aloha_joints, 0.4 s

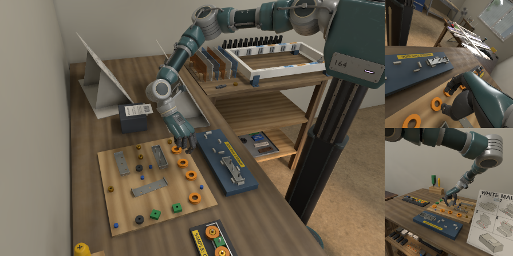R joints 35 75 -65 84 123 -62 -104, 387 -369 96, 0 2 -100, 0 100 2, 27, tips 15 26 124, 23 68 125, 7 68 126, -10 40 66, -22 39 59. Torso joints 883. Base. Camera 968 119 754, -63 -49 -60, -64 77 4
[0.607, 1.317, -1.134, 1.460, 2.147, -1.087, -1.809, 0.28, 0.015, 0.026, 0.124, 0.023, 0.068, 0.125, 0.007, 0.068, 0.126, -0.010, 0.040, 0.066, -0.022, 0.039, 0.059, 0.883, 0.000, 0.000, 0.000]

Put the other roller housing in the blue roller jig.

[0.822, 1.067, -1.197, 1.041, 1.872, -1.622, -2.415, 0.28, 0.015, 0.026, 0.124, 0.023, 0.068, 0.125, 0.007, 0.068, 0.126, -0.010, 0.040, 0.066, -0.021, 0.039, 0.059, 0.882, 0.000, 0.000, 0.000]
